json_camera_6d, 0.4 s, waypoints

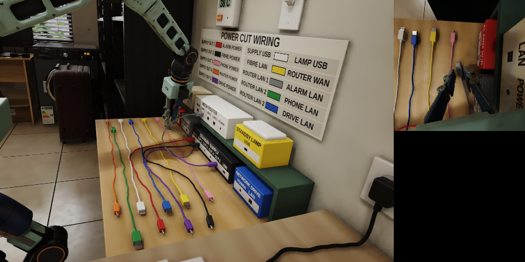R -106 -46 1053, -24 76 61, 77 -23 59, 24. Camera 1129, 8 -93 -36
{"arm": {"position": [-0.106, -0.046, 1.053], "rotation": [-0.592, -0.609, 0.527, 0.770, -0.234, 0.594], "gripper": 0.024}}

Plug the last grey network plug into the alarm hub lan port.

{"arm": {"position": [-0.106, -0.036, 1.057], "rotation": [-0.592, -0.609, 0.527, 0.770, -0.235, 0.593], "gripper": 0.024}}
